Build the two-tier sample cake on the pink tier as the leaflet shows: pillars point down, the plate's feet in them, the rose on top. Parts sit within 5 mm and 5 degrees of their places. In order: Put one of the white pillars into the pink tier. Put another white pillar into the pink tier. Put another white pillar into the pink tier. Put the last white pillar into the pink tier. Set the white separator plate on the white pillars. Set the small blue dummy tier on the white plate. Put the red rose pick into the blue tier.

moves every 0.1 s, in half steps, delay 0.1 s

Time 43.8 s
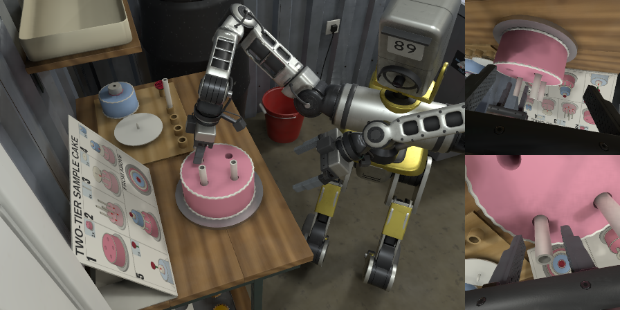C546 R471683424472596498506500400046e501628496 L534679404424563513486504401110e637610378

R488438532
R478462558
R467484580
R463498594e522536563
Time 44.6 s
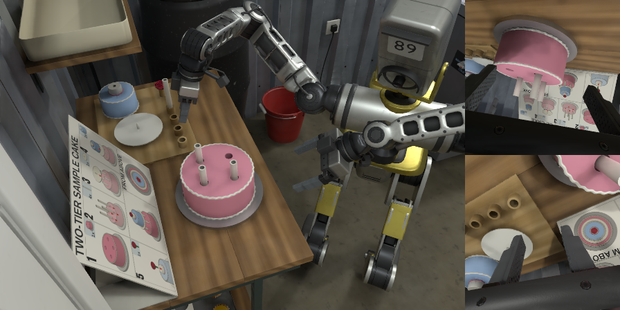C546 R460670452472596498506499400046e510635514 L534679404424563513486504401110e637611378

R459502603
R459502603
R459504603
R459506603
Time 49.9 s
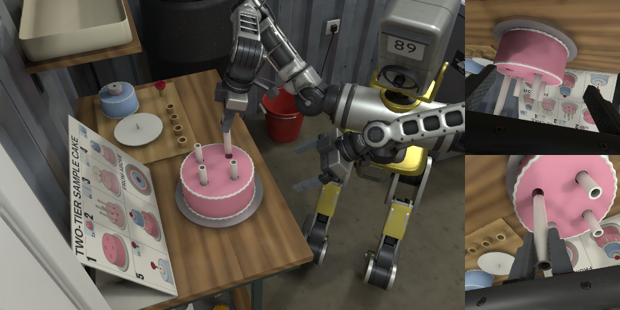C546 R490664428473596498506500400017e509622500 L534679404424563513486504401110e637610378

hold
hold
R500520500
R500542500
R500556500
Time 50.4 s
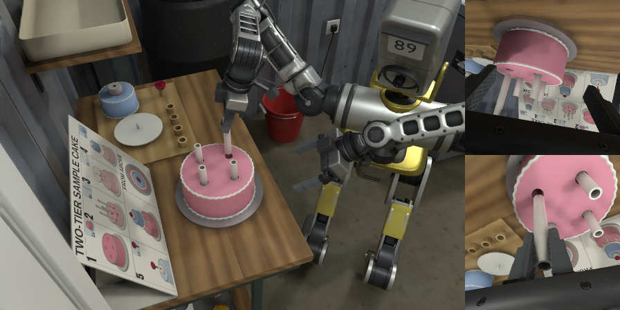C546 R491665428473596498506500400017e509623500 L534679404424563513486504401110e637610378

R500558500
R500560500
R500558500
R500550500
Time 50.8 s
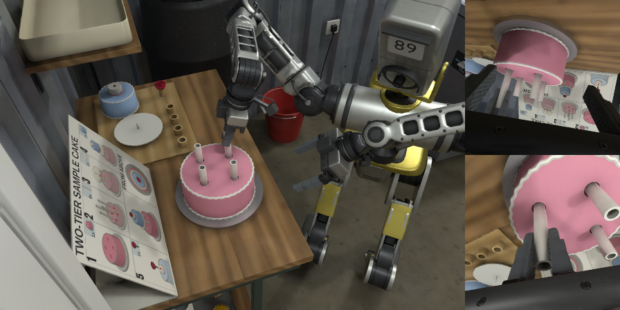C546 R491678428473596498506500400017e505627501 L534679404424563513486504401110e637610378

R500540500e495506498
R500522500
hold
R500502500
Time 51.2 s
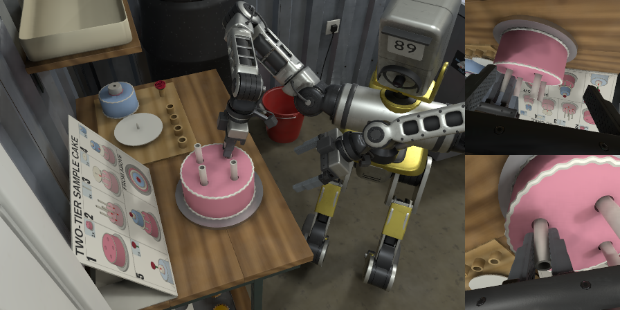C546 R491686428473596498506500400017e503629501 L534679404424563513486504401110e637610378

hold
R500502500500500500517
hold
hold
hold
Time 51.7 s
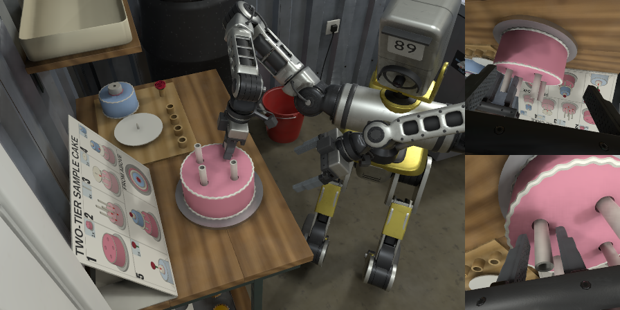C546 R491687428473596498506500400034e503629501 L534679404424563513486504401110e637610378

R500494500
R500470500
R500442500
R498420501
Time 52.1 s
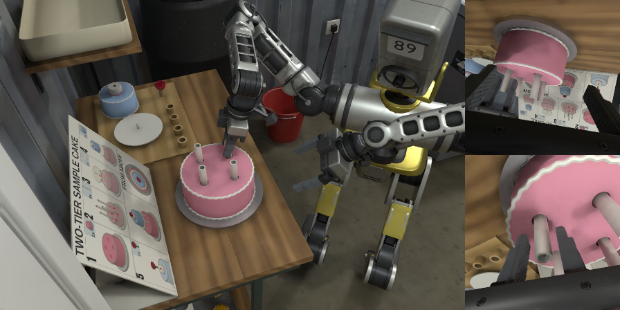C546 R491682428473596498506500400034e504628501 L534679404424563513486504401110e637610378

R494412506499498503500
R480434521500496504500
R460468539500496504500
R438500558499496507500e501548550
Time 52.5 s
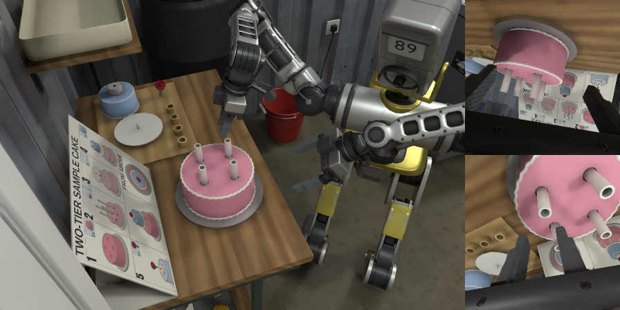C546 R488667431471596497508500400034e508626503 L534679404423563513486504401110e637610378

R426518572500494512500e508560562
R422526578499492514500e516562565
R421528579499492514500e528556562
R418528578499492514500e539544556
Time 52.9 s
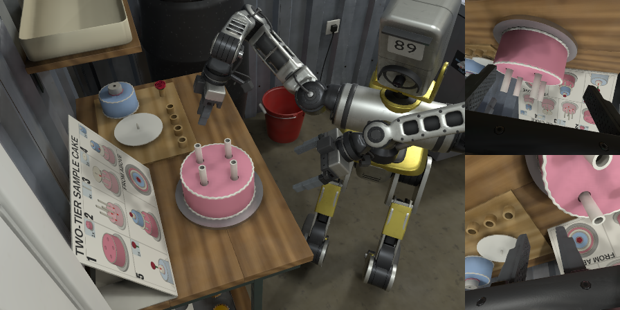C546 R472670446464593494513499401034e509638515 L534678404424563513486504401110e637610378

R418526578499492514500e541538548
R417524581499492514500
R417526581499492514500
R419526580499494514500
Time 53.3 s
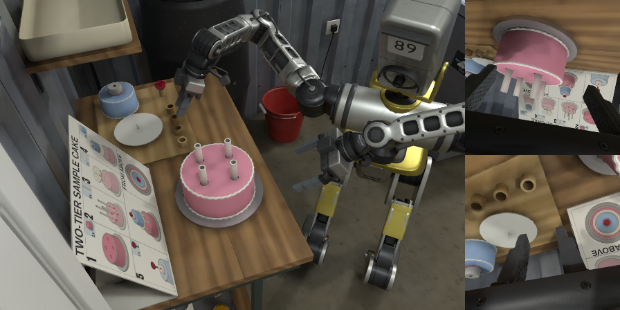C546 R455676463455589490519499402034e517647525 L534679404424563513486504401110e637610378

R418528578499494514500
R417534572498494513500
R414544563500494512500
R413558542
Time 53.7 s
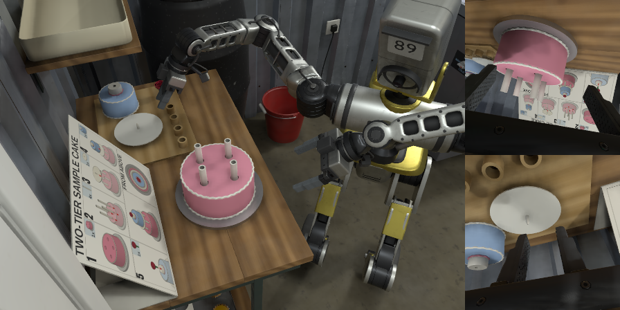C546 R437683479448584486524499403034e521653530 L534679404424563513486504401110e637610378

R419570523500498504500
R434566505e463524484
R452552497e468518484
R474532494e480508488
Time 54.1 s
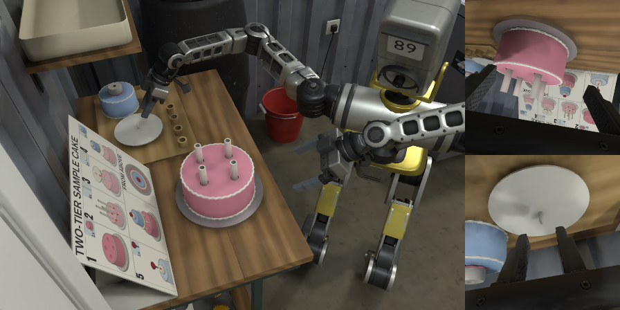C546 R422696483446583485526499403034e514658527 L534679404424563513486504401110e637610378

R489514497e490504494
hold
hold
hold
R489518497
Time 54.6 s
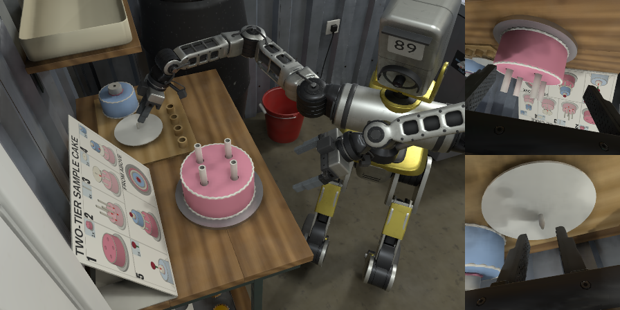C546 R419699483446583486525500403034e512659526 L534679404424563513486504401110e637610378

R481536495
R477544492
R478538494
R486522496
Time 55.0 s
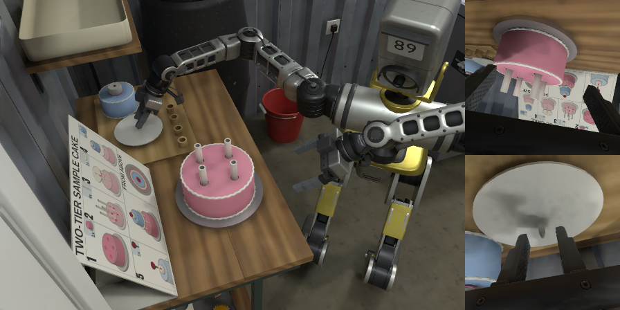C546 R416705482446583486525500403034e509660524 L534679404424563513486504401110e637610378

hold
hold
R502500499500500500466
hold
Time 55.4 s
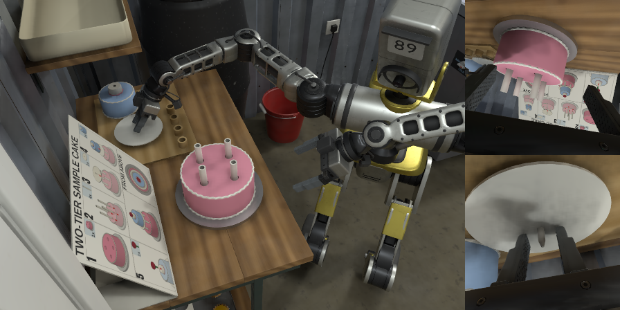C546 R414708481446583486525500403034e508661523 L534679404424563513486504401110e637610378

R500500500
hold
R500496500
R500472500
R500440500
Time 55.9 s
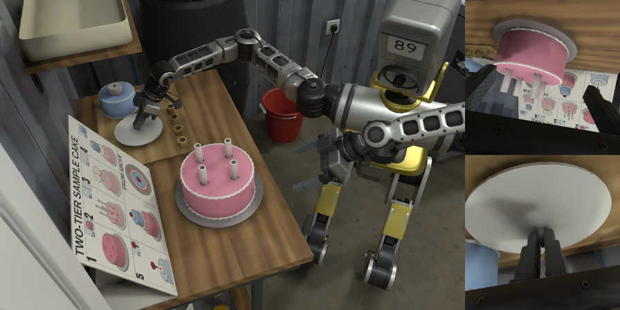C546 R414708481446583486525500403007e508661523 L534679404424563513486504401110e637610378

R504412503e502492499
R511400503e498488497
R533404506500502500500e513484507
R557416503e528480517
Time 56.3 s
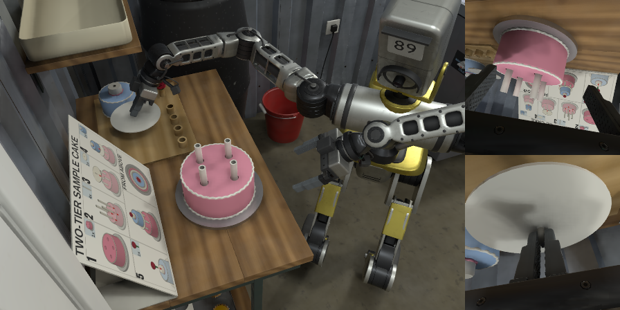C546 R415691481446583486525500403007e508659523 L534679404424563513486504401110e637610378

R569430480500504500500e527480515
R574446452500504500500e518480508
R570462428500504500500e503484498
R567470416500504500500
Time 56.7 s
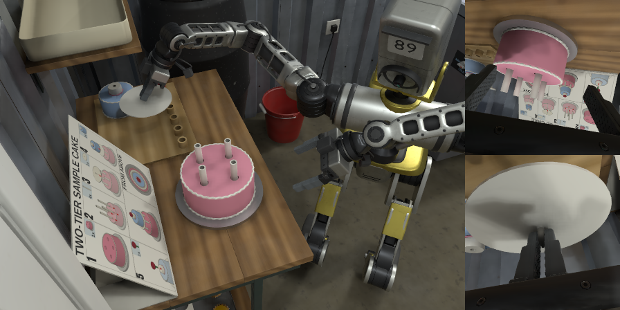C546 R429675477445583487523500403007e513654525 L534679404424563513486504401110e637610378

R566474410499504498500
R565476408499504498500
R568480409500504500500
R569482411500504500500
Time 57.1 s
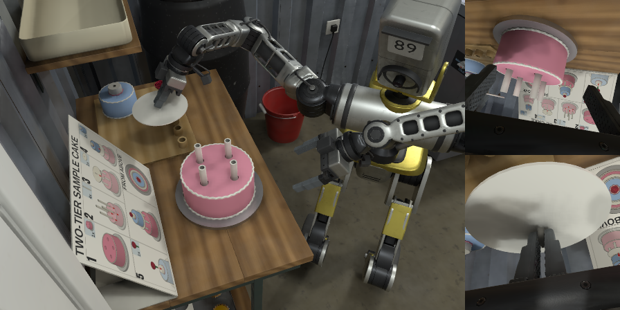C546 R443669459445583489519500402007e509650521 L534679404424563513486504401110e637610378

R572484411499504498500
R573488413497504499500e465468446
R575494414498504501500e476454445
R579496416500504500500e482444439
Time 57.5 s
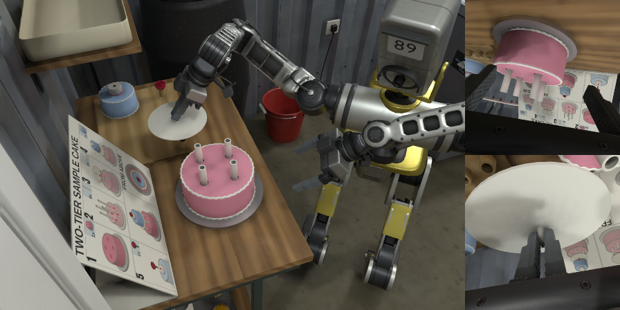C546 R458666440445583491516500401007e501645511 L534679404424563513486504401110e637610378

R579500416e494432437
R577502420
R566504433
R550504451
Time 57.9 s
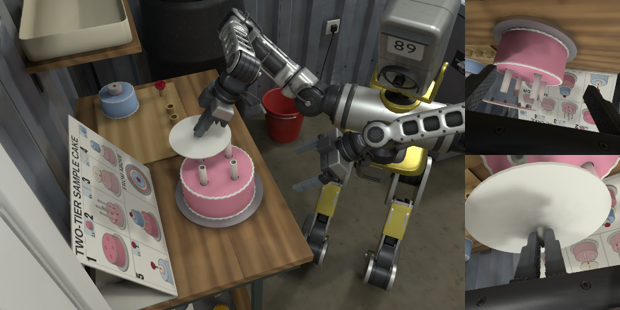C546 R475665423444583493514501401007e500631498 L534679404424563513486504401110e637610378

R528502473
R512500489
hold
hold
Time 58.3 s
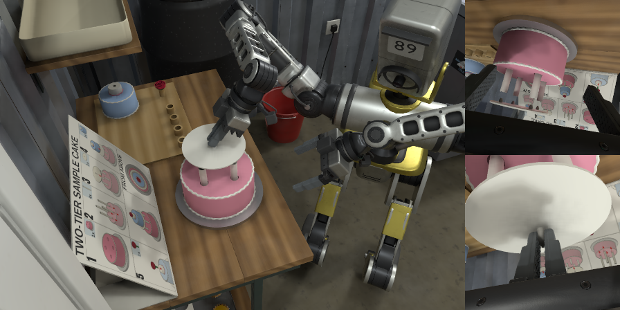C546 R482666416445583493514500401007e502624492 L534679404424563513486504401110e637610378

hold
R499514498500498500500
R501528497500496500500
R500534500
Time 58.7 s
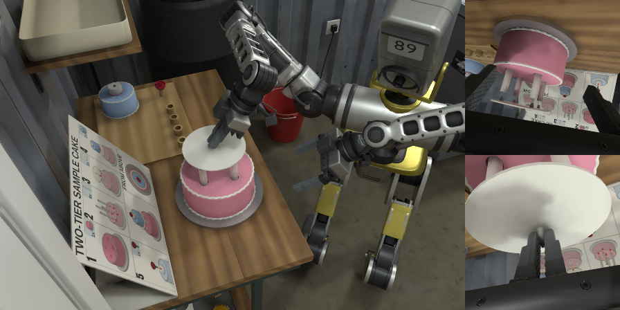C546 R482668416445583492515500401007e502624492 L534679404424563513486504401110e637610378

R500528500
R500516500
hold
hold
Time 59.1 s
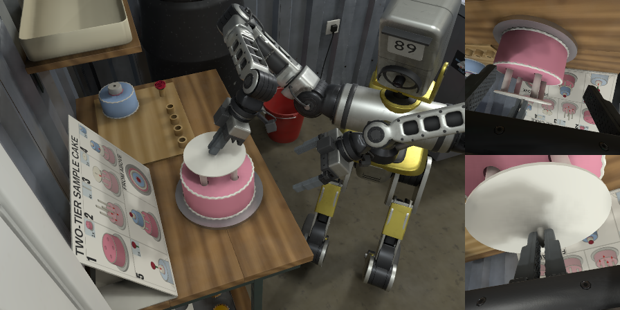C546 R482672416445583491516500401007e500626492 L534679404424563513486504401110e637610378

hold
R500504500500500500540
R500504500500500500540
R500502500500500500540
R500498500500500500525
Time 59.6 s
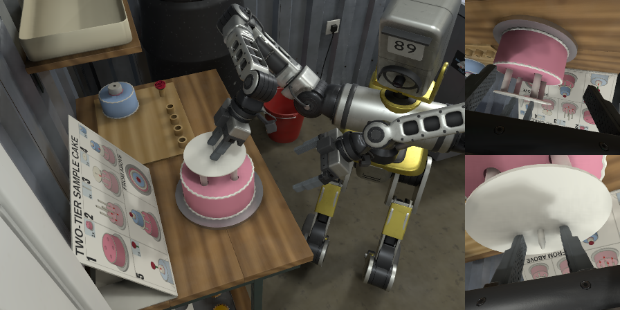C546 R482673416445583491516500401049e500626492 L534679404424563513486504401110e637610378

hold
hold
R498486501
R498460501
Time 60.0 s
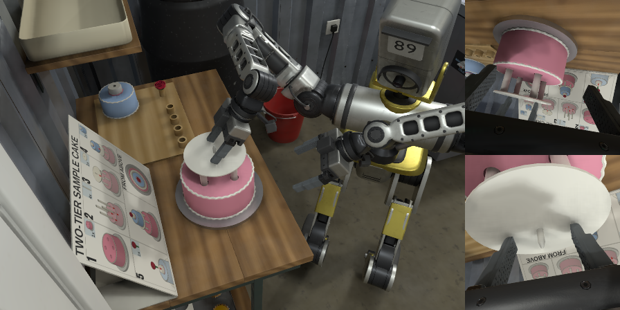C546 R482672416445583491516500401068e500626492 L534679404424563513486504401110e637610378

R492450511
R482460529
R461480552
R444496575499502503500e492562564
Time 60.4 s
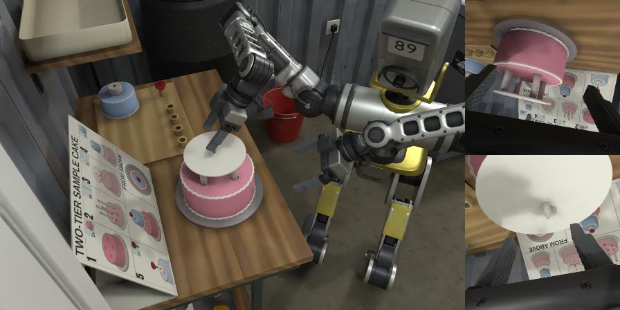C546 R479663420445583491516500401068e501627495 L534679404424563513486504401110e637610378

R435506589500504504500e507564574
R433508593500506504500e518562573
R431510594501508506500e531550567
R432510596501508506500
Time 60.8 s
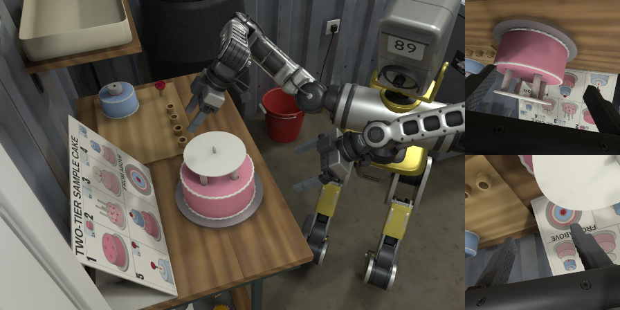C546 R465664439443582492513499401068e502641510 L534679404424563513486504401110e637610378

R433508597501510506500
R430508597502510508500
R429508598500510509500e541526541
R429506598500510509500e535526533
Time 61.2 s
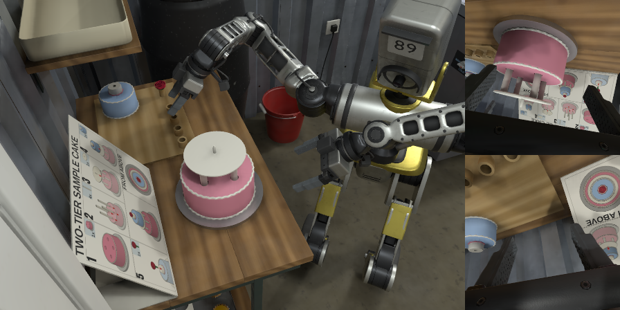C546 R451666459438579496507501400068e512647522 L534679404424563513486504401110e637610378

R430506597500510509500e531522526
R430506597500510509500e529518523
R431506598499510507500e520514516
R431508598501510506500e513514511
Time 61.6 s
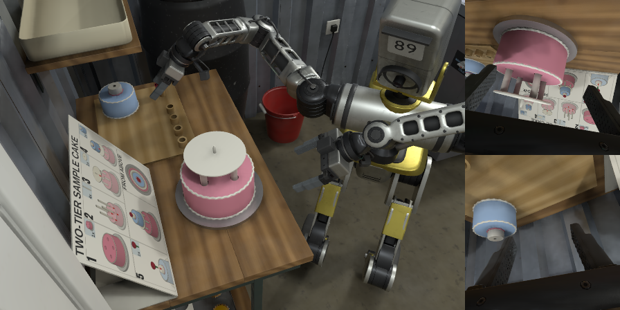C546 R436668479434575500501500400068e518652528 L534679404424563513486504401110e637610378

R430508597502510508500
R430506597500508509500
R430508597499508507500
R429512593500506504500
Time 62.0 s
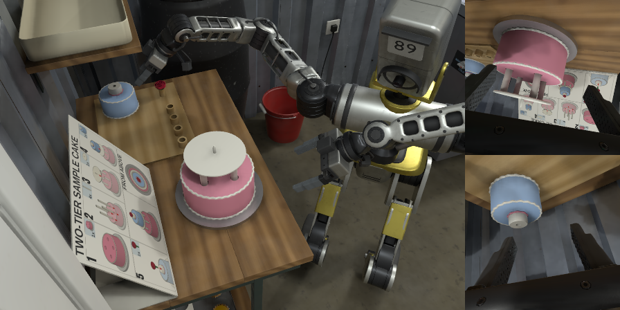C546 R421670500431572503495500400068e519655529 L534679404424563513486504401110e637610378

R425526579500504504500
R421548559
R427560534501502502500
R444558511
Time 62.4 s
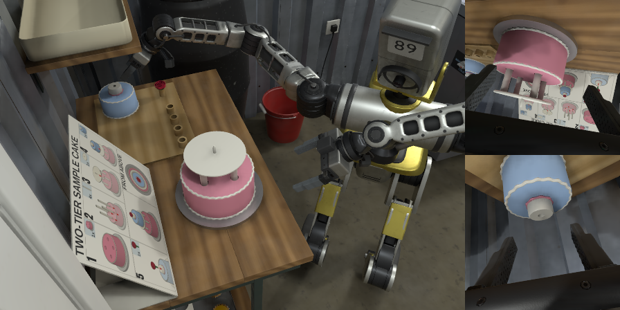C546 R405678515430571505492499400068e513658526 L534679404424563513486504401110e637610378

R465540499
R485520497
R495506498
hold
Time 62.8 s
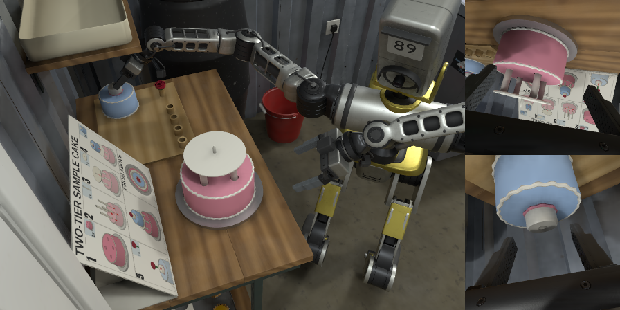C546 R399685515430571505492500400068e508661523 L534679404424563513486504401110e637610378

hold
hold
R488516502
R476534502
R470542501
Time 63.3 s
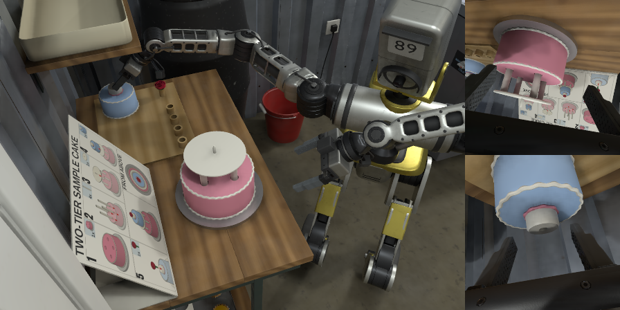C546 R397687515429571506492500400068e507661522 L534679404424563513486504401110e637610378

R473536501
R485520502
R496506500
hold
